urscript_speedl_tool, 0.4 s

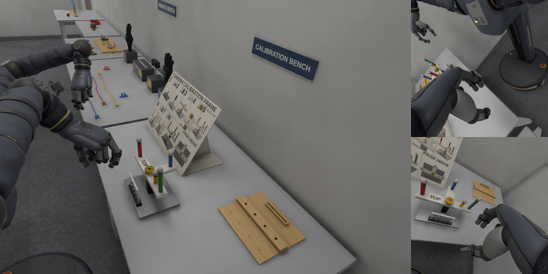R -243 442 514, 0 100 0, 99 0 16, 46, tips 15 17 125, 24 77 125, 6 77 125, -10 41 65, -21 39 60. L -477 512 958, 0 100 0, -16 0 99, 46, tips 15 -16 125, 24 -77 125, 6 -77 125, -10 -41 66, -21 -39 60. Base. Camera 683, 4 55 83, 100 -8 0

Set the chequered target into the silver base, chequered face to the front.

halt
